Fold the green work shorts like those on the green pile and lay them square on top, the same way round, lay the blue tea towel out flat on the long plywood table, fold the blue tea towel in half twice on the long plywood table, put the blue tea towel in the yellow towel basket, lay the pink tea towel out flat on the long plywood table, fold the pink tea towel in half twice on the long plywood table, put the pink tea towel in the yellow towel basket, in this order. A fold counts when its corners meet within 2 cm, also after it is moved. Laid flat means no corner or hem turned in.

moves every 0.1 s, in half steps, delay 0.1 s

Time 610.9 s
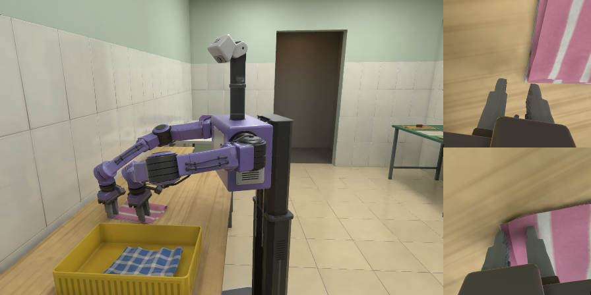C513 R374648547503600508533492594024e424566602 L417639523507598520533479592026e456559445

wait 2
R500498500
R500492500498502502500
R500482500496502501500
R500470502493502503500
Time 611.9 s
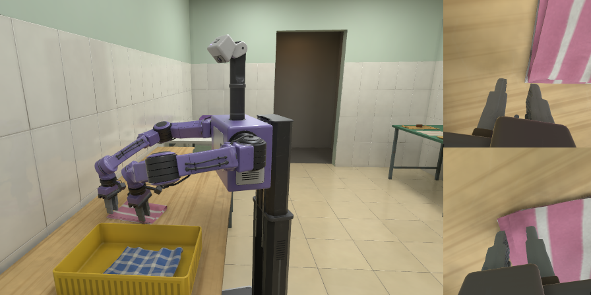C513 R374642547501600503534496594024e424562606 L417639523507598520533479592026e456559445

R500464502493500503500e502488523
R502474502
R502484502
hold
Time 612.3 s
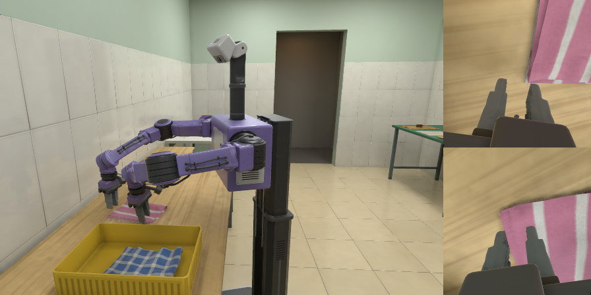C513 R374637547500600500534500594024e425560610 L417639523507598520533479592026e456559445

R500496500
hold
hold
B496500500
B483500500
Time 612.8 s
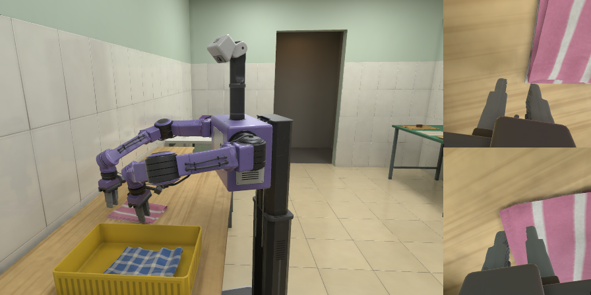C513 R374636548500600500534500594024e425559611 L417639523507598520533479592026e456559445

B467500500
B455500500
B454500500
B461500500
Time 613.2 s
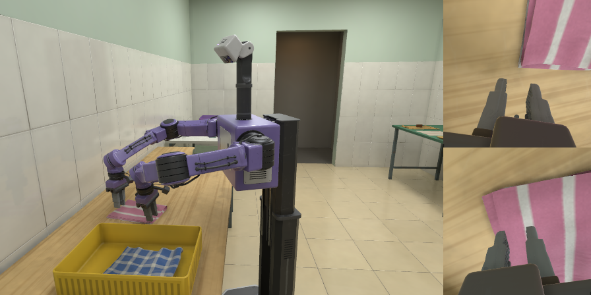C513 R388637551500600500534500594024e441559614 L431639526507598520533479592026e472559449

B477500500
hold
hold
hold
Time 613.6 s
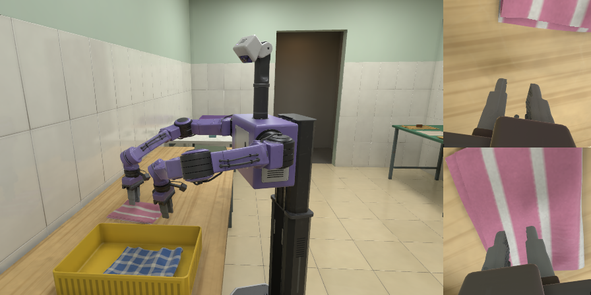C513 R396636552500600500534500594024e447559616 L439639528507598520533479592026e478559450

hold
hold
hold
hold
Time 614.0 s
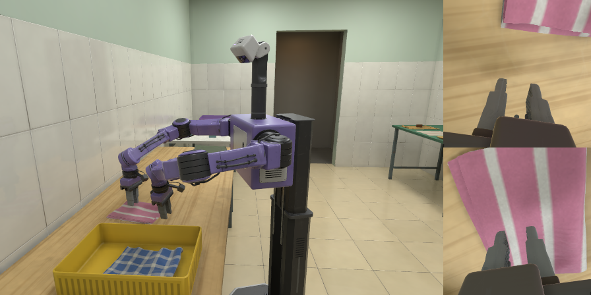C513 R396636552500600500534500594024e447559615 L439639528507598520533479592026e478559450

hold
hold
hold
R502498500
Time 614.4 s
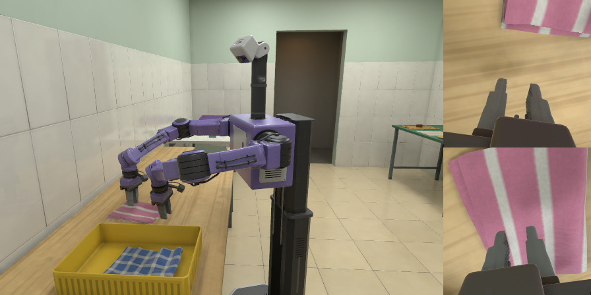C513 R396637552500600500534500594024e447559615 L439639528507598520533479592026e478559450

R502500502500498500500 L500500500500502500500
R504500503500494502500 L498500500500504502500
R507498505500490502500 L500500500500506502500
R511496508499488504500 L500498500499508504500
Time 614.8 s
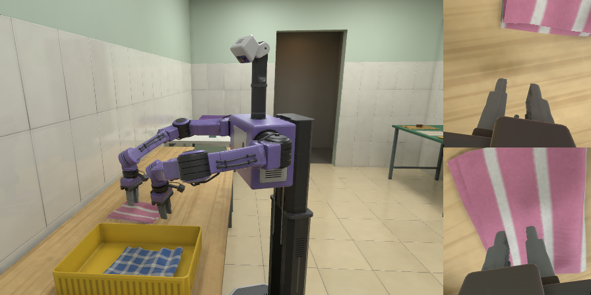C513 R396636552500600500533500594024e447559616 L439639528507598520534479592026e478559450

R513496508499484504503 L500498498499510506500
R516496511499480506500 L498498498499512506500
R518496513499476508500 L498500498499516508503
R520494516499472508500 L498500498499518508500
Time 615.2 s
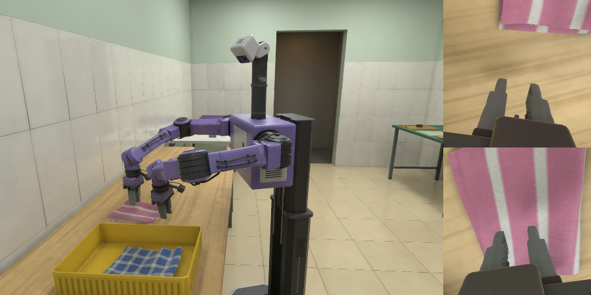C513 R398636554497600499526501597027e448559619 L439639528506598519539480590026e478559450

R524494516499468508500 L500500498498520510500
R528494517498464510500e517502545 L498498498500522512500
R529494519498462510500e518506548 L498498498500526512500e503508492
R531494520496458511500 L498498498500528512500
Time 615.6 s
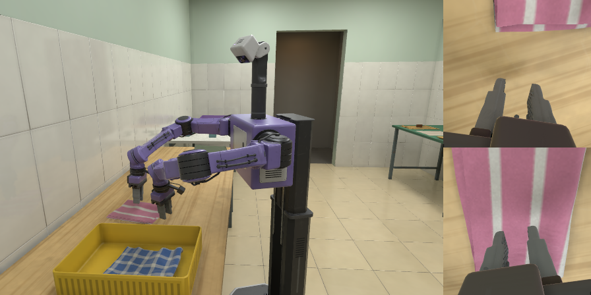C513 R402635556492600497507503600027e450558627 L438639528502598518550483585029e479558449

R531496520496456511503 L498500498498528514500
R531494520496454513500 L496498497498528514500
R533496520498454512500 L496498499498530514500
R533496520498454512500 L496498497498530514500
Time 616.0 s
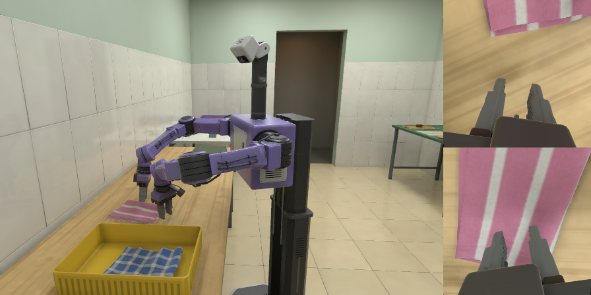C513 R407634559487599493483505598030e454558635 L438639527498598517564488576029e479559448

R533498518498454512500 L496498499500530514500
R531498518498454514500e532510550 L498498498500530514500
R532498516498454514503 L498500500500530514500
R532498516498454514500 L498500498498530514500
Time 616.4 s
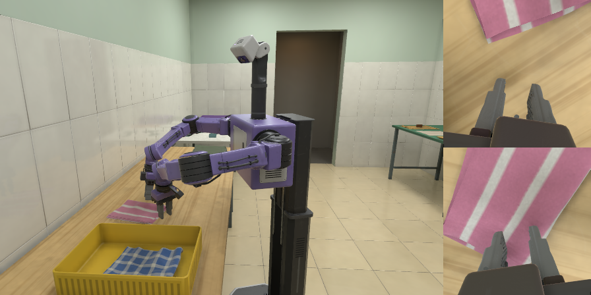C513 R411634562483598489462504592030e457559641 L437638527494598517575493566029e480559447

R530496513496454511500 L496498499497530516500
R530498513496454511500 L496498499497530516500e506506491
R530498513498454512500 L496500499500530514500
R531498511498454514500 L498500500500530514500
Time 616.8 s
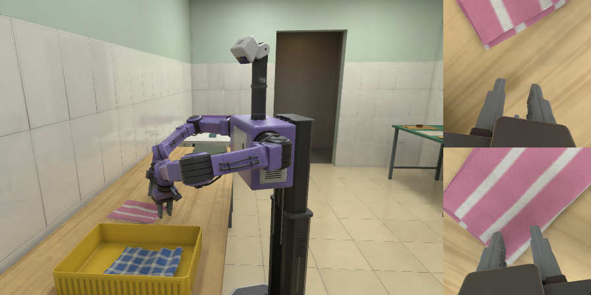C513 R416633564479596482440502580033e462560647 L437638527489598518585500553029e480560446

R529500511498454514500 L498500498500528514500
R529500511499456516500e535508534 L496500497497528516500
R529500511501458518500e533510530 L496500499497528518503
R529500511505458521500e533510530 L496500501497530520500
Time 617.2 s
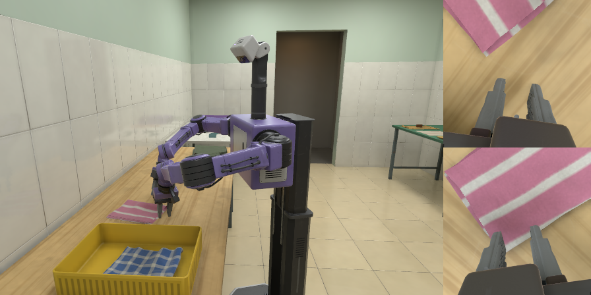C513 R421633566477594475421497561033e469561654 L436638527484597519592508538029e481561444

R529502511506460525503 L496500501498530522500
R529504511507460528500 L494500499498530524500e511514486
R529508511507460528500 L494502499498530524500
R529508511507460528500 L494502499498530524500
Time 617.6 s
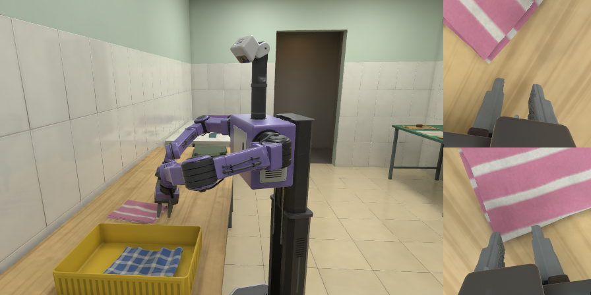C513 R425634568471592473412486544036e473562657 L436638527477595521595518524032e482562442

R529510511507460528500 L494504501498530524500
R529512511507460530500 L494504501498530524500
R529512509507462530500 L494502501496530524500
R527512507507462530500 L494502501496530526500
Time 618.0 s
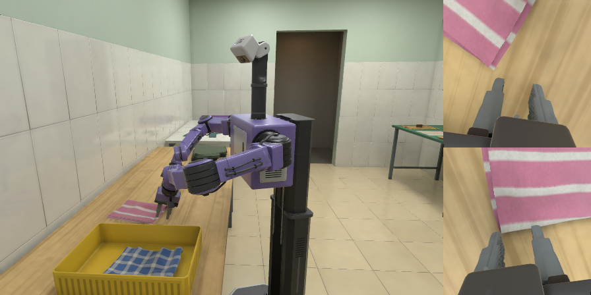C513 R429635570464588470407470524036e478562661 L435639527469592525595530508032e484563440

R525514506507462528500 L494502501498530526500
R522514504509460528500 L496504501498530524500e515516482
R520514503509460528500 L496504501498530524500
R516512503507460528500 L495504503498530524500
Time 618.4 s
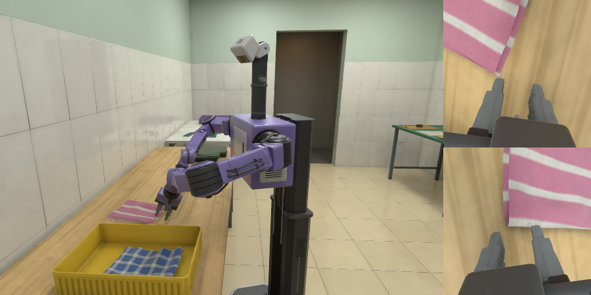C513 R433637571457583465411455503036e483563664 L434639527461587529590543492032e486565438

R512512502507462528500 L495504503498530524500
R506510501507466528500 L495504503498526524500
R504510499508470526500 L495504503498522522503
R500510498506476521500 L493504503499518520500
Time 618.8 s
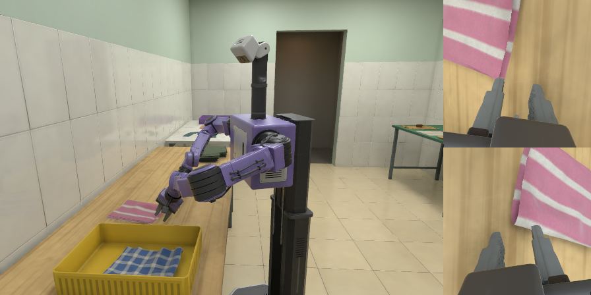C513 R435639571452578459421442481036e487563666 L433640527454582535580555477033e489567435

R498510498507480519500 L495502503497514520500
R498510498505484517500 L495502505497512520500
R498510498505486517500 L495504507497510518500
R498508498505486517500 L495504507499510518500
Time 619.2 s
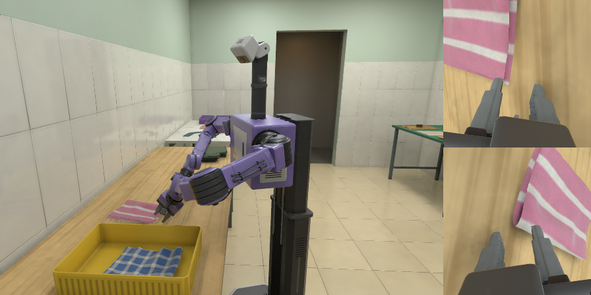C513 R435641571450574456429435471036e488564667 L432640528449578537573562470035e489569434

R496508497505486517500 L495504507499510518500
R497508495506486515500 L495504507499510516500
R497508493506488515500 L497504508499508516500
R497506493504490513500e503518496 L497504508500506514500
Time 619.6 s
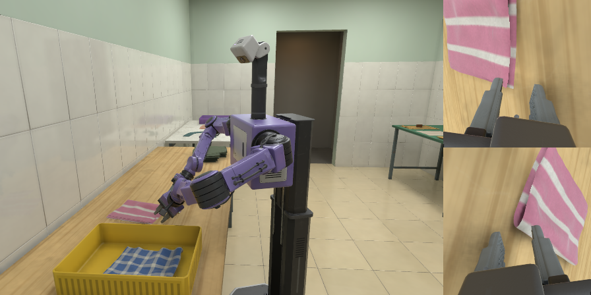C513 R434642570446571454439430464036e487565666 L431641529444572540564569465035e490572434

R497506495504492511500e510522502 L497502508500506512500
R497504495503492509500e518528503 L497502506498506510500
R496504497503494509500e522532504 L497502506499506508500
R496502497503494509500 L497502504499504508500
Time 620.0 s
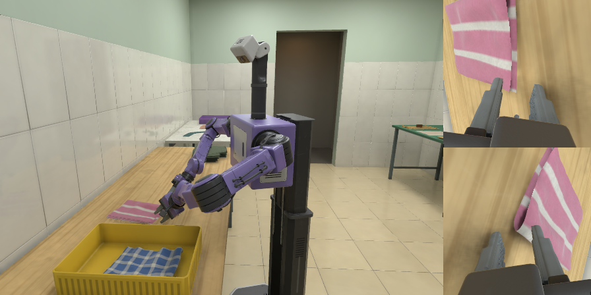C513 R434643569444568453445427459036e489569666 L431642530441569542558572463035e491574434

Re518522503 L499502504
R498502500501496504500 L500502502499502504500
L500500502
hold
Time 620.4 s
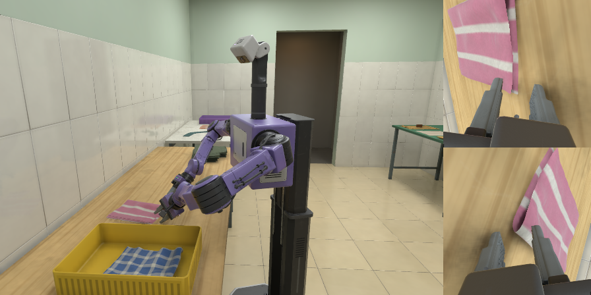C513 R433643569443567452448426457036e491571667 L430642531439567542555574462035e491575434

R500500500500500502500
L500500500
hold
hold
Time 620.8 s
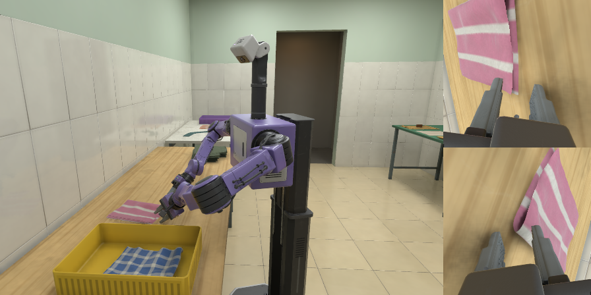C513 R433644569443567452449426457036e491571667 L430642531439567542555574461035e491575434

hold
R498500498
R495502495
R490502490
R486504487
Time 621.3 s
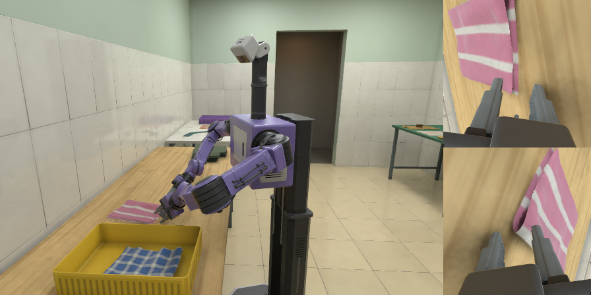C513 R433644569443567452449425457036e491572667 L430642531439567542555574461035e491575434

R482504485e491522490
R482504485502500498500
R482502487
R484502485500502498500
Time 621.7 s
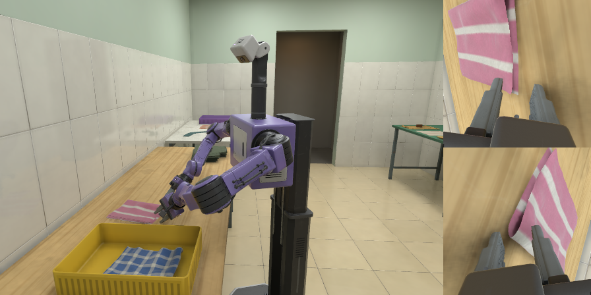C513 R431644566443567452449426457035e489575665 L430642531439567542555574461035e491574434

R482502487500504500500
R482500487
R484502487500504500500
R484502487
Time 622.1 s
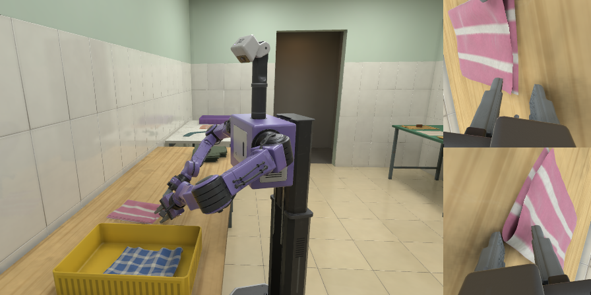C513 R428644565443567453448426457036e487578663 L430642531439567542555574461035e491574434

R490502490500504500500
R491502492
hold
R495502495
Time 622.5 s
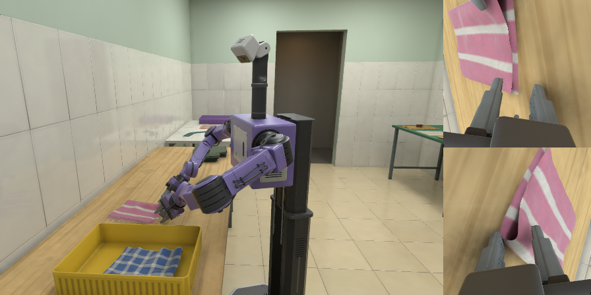C513 R427644563442567455447426458035e486579662 L430642531439567542555574461035e491574434

hold
hold
hold
R496502497500502500496
R496504499500504500490
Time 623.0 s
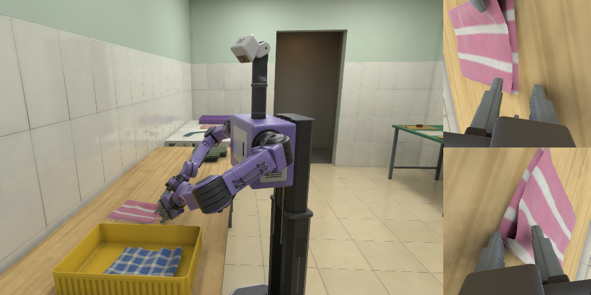C513 R426644563442568455447426458035e486579662 L430642531439567542555574461035e491574434

R498504500500506500500
R502504502500508500492
R504504503500508500500
R504506503500510500493
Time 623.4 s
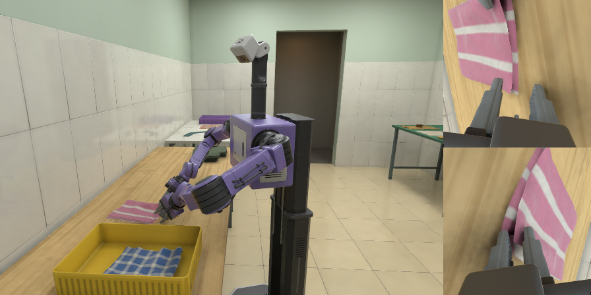C513 R426645563440568457446426460018e486580661 L430642531439567542555574462035e491574434

R504506503500510500500
R504508503500510500496
R504506503500510500500
R506508503500510500495
